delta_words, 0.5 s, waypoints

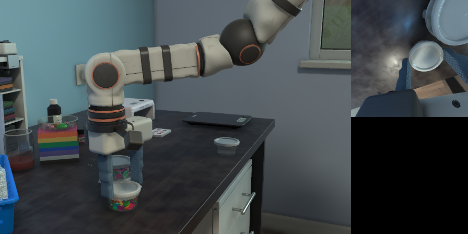R -119 277 665, 0 100 0, 58 0 82, 68. Camera 1074, 0 21 98, 100 0 0

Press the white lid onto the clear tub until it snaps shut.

R down 5 away 1 tipaway 0 open 15
